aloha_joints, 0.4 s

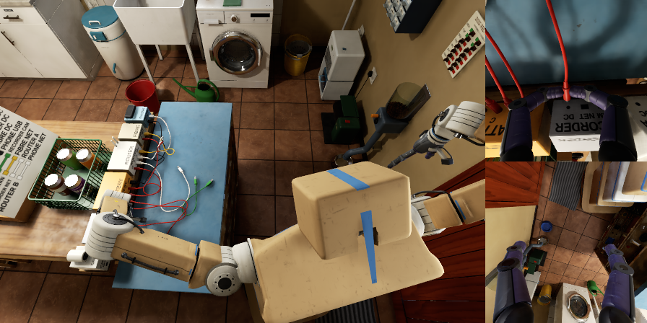R joints 11 131 7 129 -74 42 44, 227 -438 266, 0 0 -100, 0 100 0, 126, tips 0 -74 146, 0 74 147. L joints -47 123 -2 84 -38 14 93, 331 654 42, 7 22 -97, -95 31 1, 6, tips 0 12 129, 0 -11 130. Torso joints 566. Base. Camera -54 227 1077, 47 -9 -88, -24 -97 -3
[-0.822, 2.146, -0.042, 1.458, -0.659, 0.238, 1.621, 0.05, 0.000, 0.012, 0.129, 0.000, -0.011, 0.130, 0.191, 2.292, 0.115, 2.258, -1.284, 0.735, 0.774, 1.00, 0.000, -0.074, 0.146, 0.000, 0.074, 0.147, 0.566, 0.000, 0.000, 0.000]

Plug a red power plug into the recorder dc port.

[-0.840, 2.143, -0.040, 1.413, -0.646, 0.261, 1.600, 0.00, 0.000, 0.006, 0.125, 0.000, -0.002, 0.125, 0.191, 2.292, 0.115, 2.258, -1.284, 0.735, 0.774, 1.00, 0.000, -0.074, 0.146, 0.000, 0.074, 0.147, 0.566, 0.000, 0.000, 0.000]
